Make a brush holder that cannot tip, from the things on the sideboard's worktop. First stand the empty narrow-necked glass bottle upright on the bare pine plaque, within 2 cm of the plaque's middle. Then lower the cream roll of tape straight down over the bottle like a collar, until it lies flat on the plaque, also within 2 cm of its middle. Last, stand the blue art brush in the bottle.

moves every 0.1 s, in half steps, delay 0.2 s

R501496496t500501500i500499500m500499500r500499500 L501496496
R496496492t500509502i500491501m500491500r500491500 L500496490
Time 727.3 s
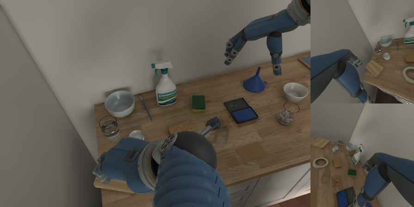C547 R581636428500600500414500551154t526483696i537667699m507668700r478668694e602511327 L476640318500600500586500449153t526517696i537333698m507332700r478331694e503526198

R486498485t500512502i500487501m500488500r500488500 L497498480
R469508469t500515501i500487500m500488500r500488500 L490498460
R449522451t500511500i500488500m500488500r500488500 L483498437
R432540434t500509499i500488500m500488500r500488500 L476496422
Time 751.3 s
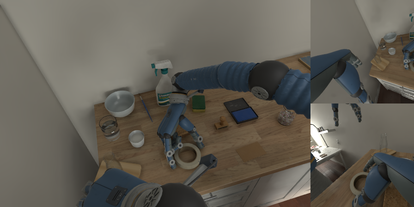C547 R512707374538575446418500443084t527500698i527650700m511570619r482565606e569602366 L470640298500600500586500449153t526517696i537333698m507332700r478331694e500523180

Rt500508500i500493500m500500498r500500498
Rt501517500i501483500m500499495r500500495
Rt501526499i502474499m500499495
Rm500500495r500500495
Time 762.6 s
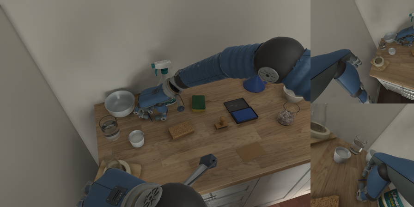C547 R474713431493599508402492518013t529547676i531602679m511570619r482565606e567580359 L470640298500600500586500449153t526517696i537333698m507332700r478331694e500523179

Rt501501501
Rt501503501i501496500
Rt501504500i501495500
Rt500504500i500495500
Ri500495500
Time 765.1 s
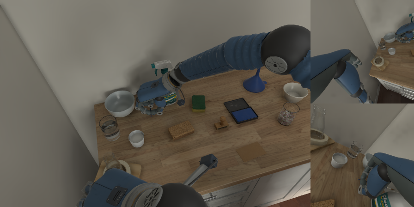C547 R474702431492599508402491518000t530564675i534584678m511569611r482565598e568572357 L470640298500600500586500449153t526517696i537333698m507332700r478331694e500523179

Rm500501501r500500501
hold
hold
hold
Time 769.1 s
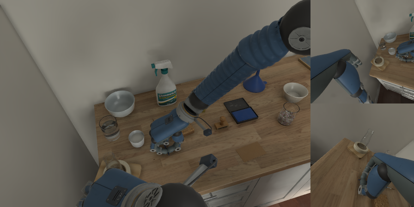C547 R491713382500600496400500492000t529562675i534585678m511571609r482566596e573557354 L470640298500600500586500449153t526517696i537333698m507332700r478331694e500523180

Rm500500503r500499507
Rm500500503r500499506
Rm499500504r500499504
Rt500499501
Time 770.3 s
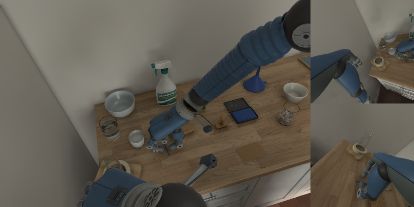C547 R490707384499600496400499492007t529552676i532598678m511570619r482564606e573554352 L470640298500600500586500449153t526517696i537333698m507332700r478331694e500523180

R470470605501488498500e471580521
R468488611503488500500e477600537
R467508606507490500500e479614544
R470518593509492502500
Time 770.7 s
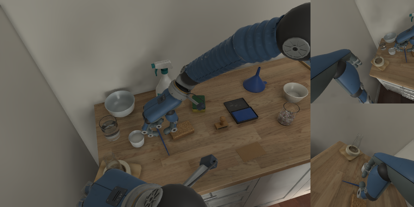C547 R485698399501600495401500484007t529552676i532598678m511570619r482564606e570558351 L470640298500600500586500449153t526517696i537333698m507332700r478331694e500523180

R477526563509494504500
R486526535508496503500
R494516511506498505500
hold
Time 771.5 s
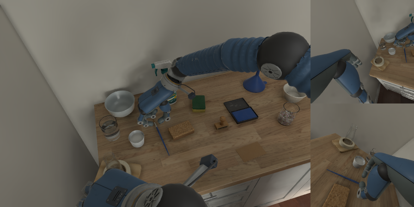C547 R479704416500600500402500478007t529552676i532598678m511570620r482564606e567577358 L470640298500600500586500449153t526517696i537333698m507332700r478331694e500523179

R504516495
R505530494
R504540495
R504536495
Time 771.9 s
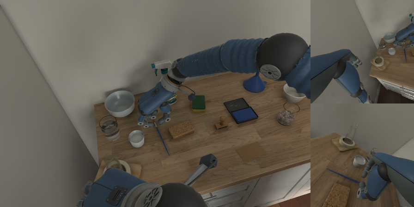C547 R480706416500600500402500478007t529552676i532598678m511570620r482564606e567578359 L470640298500600500586500449153t526517696i537333698m507332700r478331694e500523179

R502526497
R502512497
hold
Ri500501501
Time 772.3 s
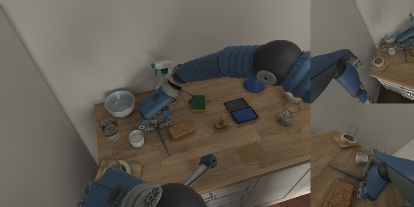C547 R480713416500600500402500478007t529552676i532598678m511570620r482564606e567583360 L470640298500600500586500449153t526517696i537333698m507332700r478331694e500523179

hold
hold
Rt500505500i500496501
hold
Rt500505500i500496501
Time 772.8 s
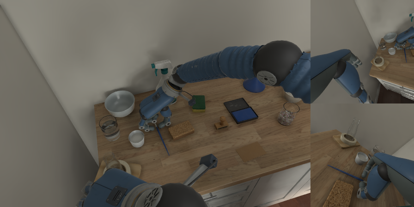C547 R480713416500600500402500478006t529552676i532598678m511570620r482564606e567583360 L470640298500600500586500449153t526517696i537333698m507332700r478331694e500523179

Ri500495500
Rt500503499i501495500
Rt500503499i501495500
Rt500503500i500496501
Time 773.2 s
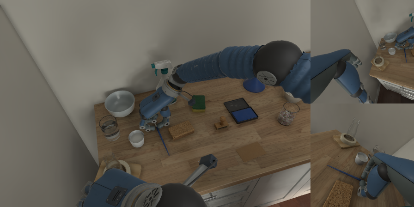C547 R479713416500600500402500478000t529558676i533592678m511570620r482564606e567583360 L470640298500600500586500449153t526517696i537333698m507332700r478331694e500523179

R504498495t500503500i500496500
Rt500504500i500496500
Rt500504500
Rt500500499i500499499
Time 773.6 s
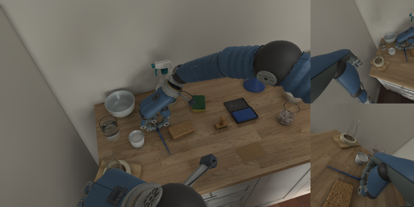C547 R480713416500600500402500478000t529561676i533587678m511570620r482564606e567583360 L470640298500600500586500449153t526517696i537333698m507332700r478331694e500523179

Rt501502498i501497498m500500496r500501497
Rt501505497i501494497m500499495r500500495
Rm500499495r500500495
R504492495m500500495r500500495
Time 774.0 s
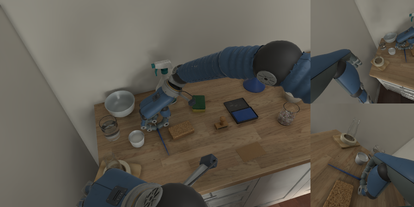C547 R480713416500600500402500478000t530561675i534587678m511570617r482565604e567583360 L470640298500600500586500449153t526517696i537333698m507332700r478331694e500523179

R502484497m500500495r500501495
R502466497t501506498m500500495r500501496
R502442497i501494497m500500495r500501496
R502432497m500500495r500501496e502482497
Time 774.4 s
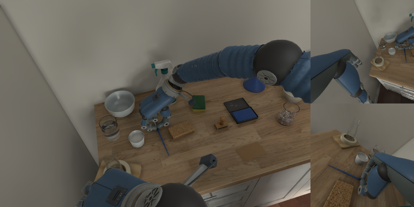C547 R480712416500600500402500478000t530562675i533586678m511570611r482565597e567583360 L470640298500600500586500449153t526517696i537333698m507332700r478331694e500523179

R502438497m500500495r500501496
R502458497
R501478498m500502497r500502498
hold
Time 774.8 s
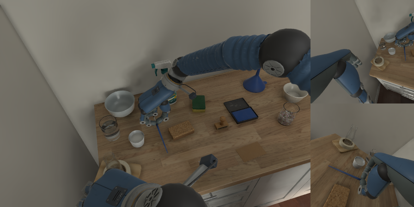C547 R480702415499600500402499478000t530562676i533586678m511570604r482567592e568575358 L470640298500600500586500449153t526517696i537333698m507332700r478331694e500523179

hold
hold
hold
hold
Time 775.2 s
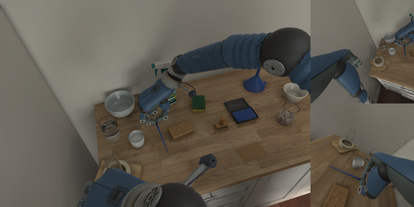C547 R480701416500600500402500478000t530562676i533586678m511572602r482568591e568574358 L470640298500600500586500449153t526517696i537333698m507332700r478331694e500523179

hold
R502492494
hold
hold
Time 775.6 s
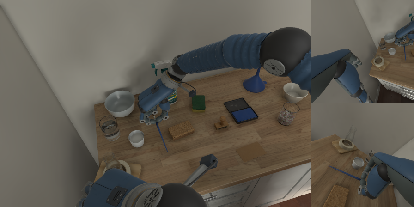C547 R480701416500600500402500478000t530562676i533586678m511572602r482568591e568574358 L470640298500600500586500449153t526517696i537333698m507332700r478331694e500523179

hold
hold
R501484496504498501500
R499470492509494504500
R491440478518488509500
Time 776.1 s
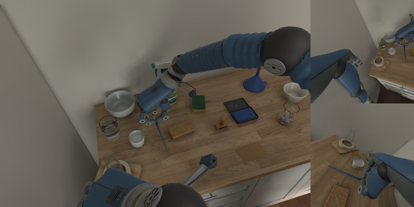C547 R480700415500600500402500478000t530562676i533586678m511572602r482568591e568574358 L470640298500600500586500449153t526517696i537333698m507332700r478331694e500523179

R484416465525484514500
R475396451531482519500e520408467 L502496494
R470388444531480521500e532408471
R466386439530478523500e539416479
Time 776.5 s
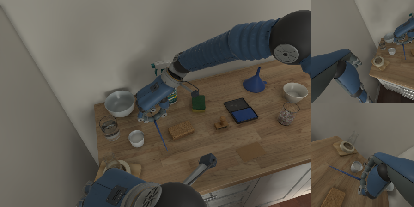C547 R477690413493599511404496471000t530562676i533586678m511572602r482568591e570563354 L470640298500600499586499449153t526517696i537333698m507332700r478331694e500523179

R464388438529476522500e541430486
R463392437527474523500e543442493
R462396434527472523500e544454501
R461400433525472524500e544464508
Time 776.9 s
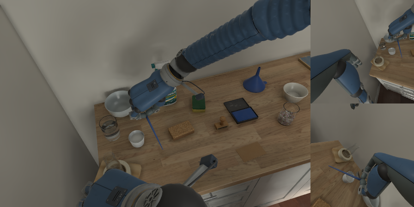C547 R470671403477593529410491458000t530562676i533586678m511572602r482568591e579544350 L470640298500600500586500449153t526517696i537333698m507332700r478331694e500523179

R462404431525472524500
R462410431525470524500
R464416432523470525500
R464422432523470525500
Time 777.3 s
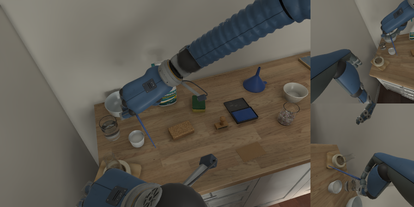C547 R462653392459582539420487442000t530562676i533586678m511572602r482568591e590533350 L470640298500600500586500449153t526517696i537333698m507332700r478331694e500523180

R465428433523470525500
R466436432524470528500
R466442432524472528500
R468448433523472530500e506528532
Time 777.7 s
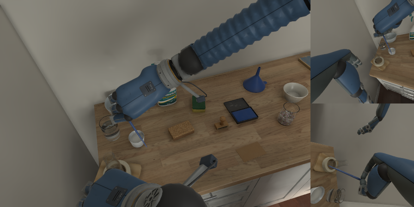C547 R454639381440568542434487426000t530562676i533586678m511572602r482568591e599530354 L470640298500600500586500449153t526517696i537333698m507332700r478331694e500523180

R470454434523474530500
R471462435523474533500
R473468437522476534500
R476476439522476534500
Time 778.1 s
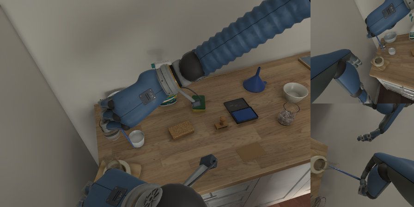C547 R447629370423550540448489415000t530562676i533586678m511572602r482568591e603532359 L470640298500600500586500449153t526517696i537333698m507332700r478331694e500523180

R477482445521478536500
R480492450518480536500
R484500458515482534500
R491506473511484528500
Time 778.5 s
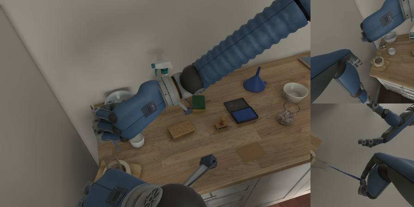C547 R442624360410528534463492408000t530562676i533586678m511572602r482568591e600536361 L470640298500600500586500449153t526517696i537333698m507332700r478331694e500523180

R495508484507488520500
hold
hold
R504496495
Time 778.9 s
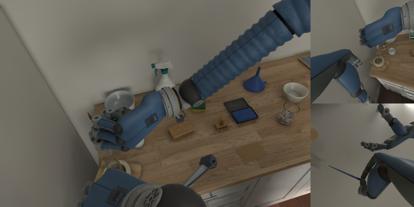C547 R439624355404511527472492404000t530562676i533586678m511572602r482568591e596544365 L470640298500600500586500449153t526517696i537333698m507332700r478331694e500523180

hold
hold
hold
hold
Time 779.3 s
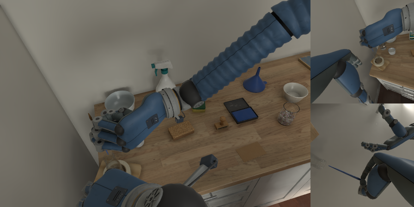C547 R440625355404510527472492404000t530562676i533586678m511572602r482568591e596545366 L470640298500600500586500449153t526517696i537333698m507332700r478331694e500523180

R500498497
R498498499
hold
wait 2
R501512496
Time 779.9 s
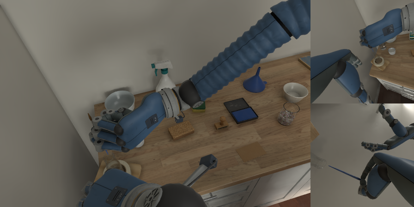C547 R439625355404510527472492404000t530562676i533586678m511572602r482568591e596545366 L470640298500600500586500449153t526517696i537333698m507332700r478331694e500523180

R501528496
R500556497
R500578497502500501500e461566515
R501594498
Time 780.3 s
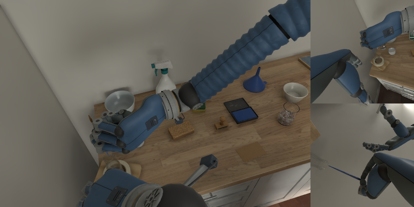C547 R439628355404510527472492404000t530562676i533586678m511572602r482568591e595546366 L470640298500600500586500449153t526517696i537333698m507332700r478331694e500523180

R502598497
R502596497
R504596495
R504594495
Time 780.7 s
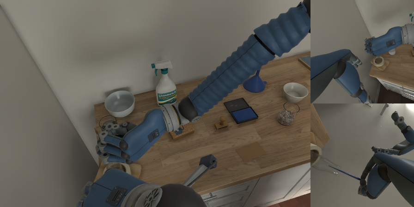C547 R439645355404510527472492404000t530562676i533586678m511572602r482568591e589556369 L470640298500600500586500449153t526517696i537333698m507332700r478331694e500523180

R504588495e462580507
R502566497
R502544497
R503518500
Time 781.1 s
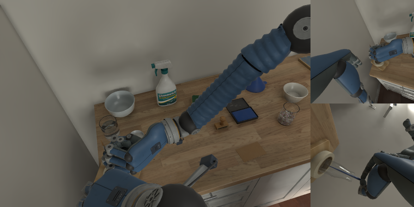C547 R439661355404509527473492404000t530562676i533586678m511572602r482568591e583568370 L470640298500600500586500449153t526517696i537333698m507332700r478331694e500523180

R502504497
hold
hold
hold
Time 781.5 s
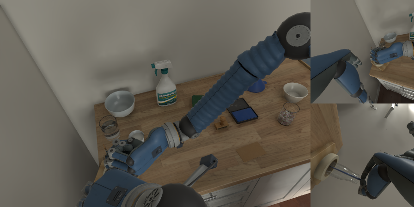C547 R439666355404509527473492404000t530562676i533586678m511572602r482568591e582573371 L470640298500600500586500449153t526517696i537333698m507332700r478331694e500523179

Rt500504499i501495498
Rt500501499i500498499
Rt500499500i500501500
Rt500498500i500502500
Rt500497500i499504500
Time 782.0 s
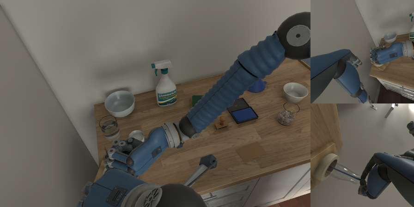C547 R439666355404510527472492404000t530562676i533586678m511572602r482568591e582573371 L470640298500600500586500449153t526517696i537333698m507332700r478331694e500523180

Rt500492500i499509500m500500503r500499504
Rt500484502i498515499m500499505r500498508
Rt500486500i498515500m500500509r500498508
Rm500500510r500499509
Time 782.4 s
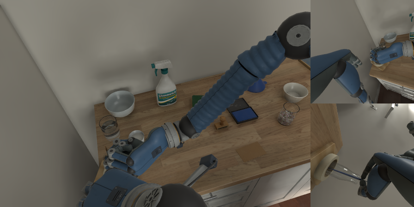C547 R439666355404510527472493404000t529557676i533591678m511572603r482568592e582573371 L470640298500600500586500449153t526517696i537333698m507332700r478331694e500523180

Rm499500509r500498507
Rm499499508r500499505
Rm500499505r500499503
hold
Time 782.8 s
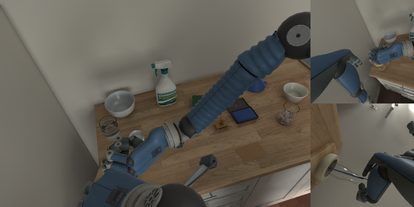C547 R439666355404510527472492404019t529543676i531606678m511571615r482565604e582573371 L470640298500600500586500449153t526517696i537333698m507332700r478331694e500523180

hold
R502496497
R512496494
R527492491
R549488485
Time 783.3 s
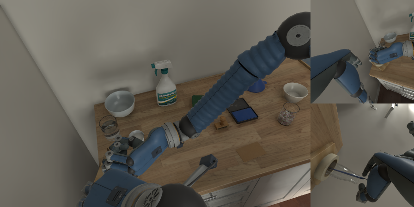C547 R439666355404510527472492404019t529543676i531606678m511570619r482564606e582573371 L470640298500600500586500449153t526517696i537333698m507332700r478331694e500523180

R569480479
R583470473
R592462472e554462521
R592454472
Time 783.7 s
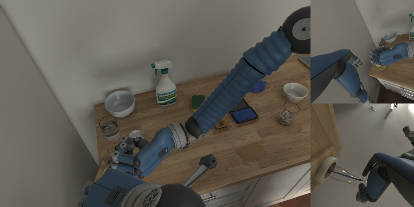C547 R446664353404510527472492404019t529543676i531606678m511570619r482564606e586569373 L470640298500600500586500449153t526517696i537333698m507332700r478331694e500523179

R586452472
R567460478
R545472484
R522484491
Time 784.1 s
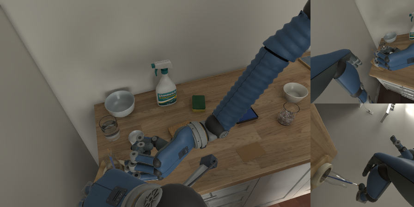C547 R462658349404510527472493404019t529543676i531606678m511570619r482564606e597561376 L470640298500600500586500449153t526517696i537333698m507332700r478331694e500523179

R508492493
hold
hold
hold
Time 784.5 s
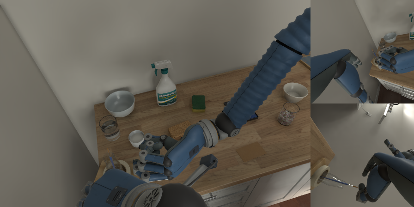C547 R468655347404510527472493404019t529543676i531606678m511570619r482564606e602557377 L470640298500600500586500449153t526517696i537333698m507332700r478331694e500523180

hold
hold
hold
R501496496
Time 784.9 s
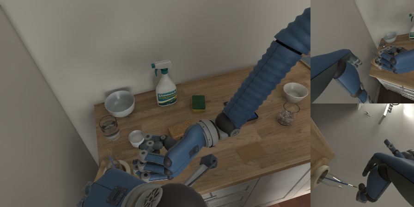C547 R468654347404510527472492404019t529543676i531606678m511570619r482564606e602557377 L470640298500600500586500449153t526517696i537333698m507332700r478331694e500523180

hold
hold
hold
hold
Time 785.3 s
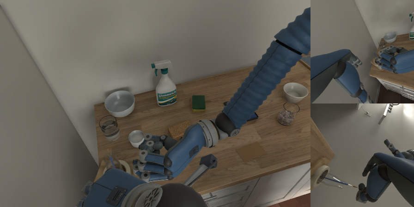C547 R468654347404510527472492404019t529543676i531606678m511570619r482564606e602557377 L470640298500600500586500449153t526517696i537333698m507332700r478331694e500523180

hold
hold
hold
hold
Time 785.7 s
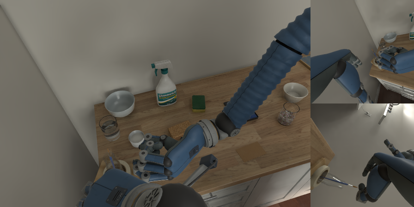C547 R468654347404510527472492404019t529543676i531606678m511570619r482564606e602557377 L470640298500600500586500449153t526517696i537333698m507332700r478331694e500523180

done
